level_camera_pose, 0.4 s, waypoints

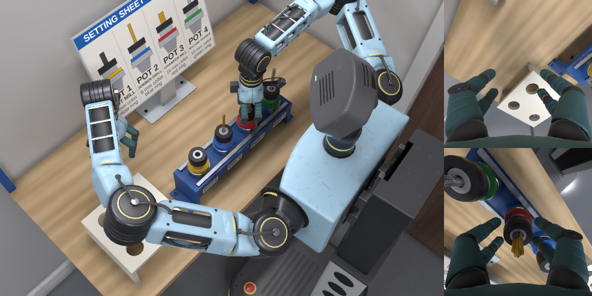R 76 1123 804, 0 100 0, 9 0 -100, 52, tips 18 -34 131, 19 34 131, -19 34 131, -19 -33 131. L -272 1098 668, 0 100 0, 100 0 -7, 70, tips 19 43 131, 19 -43 131, -19 -43 131, -19 43 131. Base. Camera 1301, 0 86 52, 100 0 0
R519781451500600500509500400052t500500500i500500500m500500500r500500500 L432775417500600500600500493070t500500500i500500500m500500500r500500500 B500500500

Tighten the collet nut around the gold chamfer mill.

R519781451500600500509500400045t500505500i500495500m500495500r500505500 L432775417500600500600500493069m500499500
